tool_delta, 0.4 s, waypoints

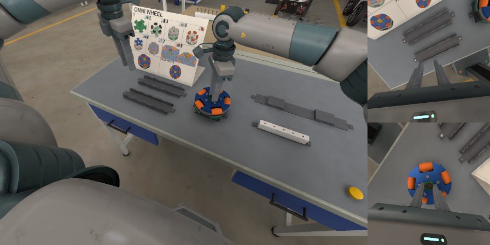R 122 427 461, 0 100 0, -14 0 99, 28. L -217 341 544, 0 100 0, 71 0 -70, 35. Base. Camera 524, 0 80 60, 100 0 0

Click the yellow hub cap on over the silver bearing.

R396384473500500500527 L500500500 B500500500
